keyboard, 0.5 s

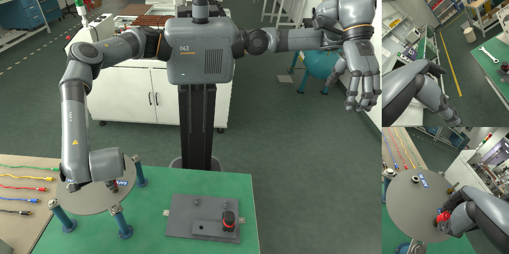R -259 598 425, -1 100 1, -46 -1 89, 17, tips 17 29 123, 25 63 124, 6 64 124, -14 43 56. L 398 331 512, 0 100 0, -5 0 100, 96, tips 17 13 122, 29 -106 123, 6 -107 125, -18 -107 121. Base. Camera 802, -1 65 76, 100 1 0

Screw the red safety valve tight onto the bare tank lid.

R> w2 e57 x15
